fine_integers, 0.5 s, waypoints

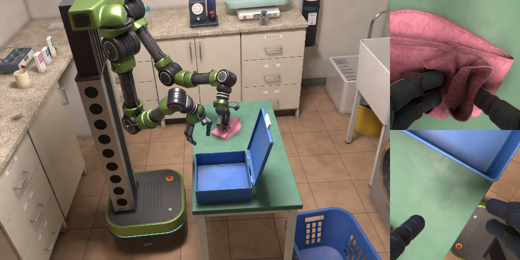R 367 -374 945, 9 -3 -100, -86 -50 -6, 61, tips 0 -40 146, 12 39 147, -12 39 147. L 487 -185 861, 0 0 -100, -47 -88 0, 23, tips 0 20 144, 12 -20 146, -12 -20 146. Camera 342 -1689 1928, 0 81 -58, 99 -6 -8
36748,-37375,94543,-27058,15559,-1513,6121,0,-3958,14550,1151,3885,14674,-1152,3861,14657,48676,-18498,86149,-30466,7542,57,2305,0,2006,14421,1152,-2013,14554,-1151,-2005,14556

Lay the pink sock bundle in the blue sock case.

37019,-36881,94497,-27182,15315,-1487,6110,0,-3904,14550,1151,3891,14671,-1151,3899,14660,47130,-20800,89743,-30502,7461,123,3016,0,2446,14506,1152,-2263,14660,-1152,-2283,14659
